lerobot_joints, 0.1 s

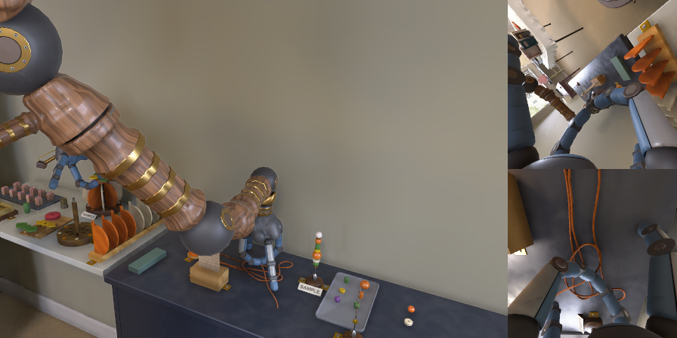R joints 33 37 -58 66 30 -88 57, 739 -267 18, -1 0 -100, 77 -63 0, 0, tips 0 -7 163, 115 0 177, 0 8 163, -124 0 174. L joints 87 35 -91 115 87 -91 -53, 510 172 266, -5 -78 -62, -16 62 -77, 18, tips 0 19 163, 146 0 157, 0 -19 163, -146 0 158. Torso joints 521. Base. Camera -229 -818 746, 80 49 -35, 53 -85 3
{"right_j1.pos": 33.4, "right_j2.pos": 36.7, "right_j3.pos": -57.8, "right_j4.pos": 65.9, "right_j5.pos": 30.4, "right_j6.pos": -88.1, "right_j7.pos": 56.5, "right_grip.pos": 0, "right_thumb_x.pos": 0.0, "right_thumb_y.pos": -6.9, "right_thumb_z.pos": 162.9, "right_index_x.pos": 115.0, "right_index_y.pos": 0.0, "right_index_z.pos": 176.8, "right_middle_x.pos": 0.1, "right_middle_y.pos": 8.4, "right_middle_z.pos": 163.0, "right_ring_x.pos": -124.1, "right_ring_y.pos": 0.0, "right_ring_z.pos": 174.1, "left_j1.pos": 87.1, "left_j2.pos": 35.5, "left_j3.pos": -91.0, "left_j4.pos": 115.4, "left_j5.pos": 87.1, "left_j6.pos": -91.1, "left_j7.pos": -53.5, "left_grip.pos": 9, "left_thumb_x.pos": 0.0, "left_thumb_y.pos": 18.8, "left_thumb_z.pos": 163.0, "left_index_x.pos": 146.4, "left_index_y.pos": 0.0, "left_index_z.pos": 157.0, "left_middle_x.pos": 0.1, "left_middle_y.pos": -18.6, "left_middle_z.pos": 162.8, "left_ring_x.pos": -145.8, "left_ring_y.pos": 0.0, "left_ring_z.pos": 157.6, "t1.pos": 521.4, "forward.pos": 0.0, "left.pos": 0.0, "turn_left.pos": 0.0}

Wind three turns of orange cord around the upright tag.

{"right_j1.pos": 33.4, "right_j2.pos": 36.6, "right_j3.pos": -57.8, "right_j4.pos": 65.9, "right_j5.pos": 30.3, "right_j6.pos": -87.7, "right_j7.pos": 56.5, "right_grip.pos": 0, "right_thumb_x.pos": 0.0, "right_thumb_y.pos": -1.3, "right_thumb_z.pos": 158.5, "right_index_x.pos": 115.6, "right_index_y.pos": 0.0, "right_index_z.pos": 176.7, "right_middle_x.pos": 0.1, "right_middle_y.pos": -0.3, "right_middle_z.pos": 156.6, "right_ring_x.pos": -128.6, "right_ring_y.pos": 0.0, "right_ring_z.pos": 170.8, "left_j1.pos": 87.1, "left_j2.pos": 35.5, "left_j3.pos": -90.9, "left_j4.pos": 115.3, "left_j5.pos": 87.1, "left_j6.pos": -91.1, "left_j7.pos": -53.5, "left_grip.pos": 9, "left_thumb_x.pos": 0.0, "left_thumb_y.pos": 18.7, "left_thumb_z.pos": 163.1, "left_index_x.pos": 146.2, "left_index_y.pos": 0.0, "left_index_z.pos": 156.8, "left_middle_x.pos": -0.3, "left_middle_y.pos": -18.9, "left_middle_z.pos": 163.0, "left_ring_x.pos": -146.7, "left_ring_y.pos": 0.0, "left_ring_z.pos": 157.4, "t1.pos": 521.4, "forward.pos": -0.1, "left.pos": 0.0, "turn_left.pos": 0.0}
